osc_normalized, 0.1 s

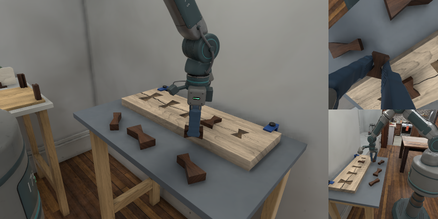R 612 27 68, 0 0 -100, 59 81 0, 25. Base. Camera 248 -459 405, 43 80 -41, 89 -46 2

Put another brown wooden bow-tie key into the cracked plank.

[0.143, -0.028, 0.015, -0.003, 0.001, 0.197, 1.00, 0.000, 0.000, 0.000]
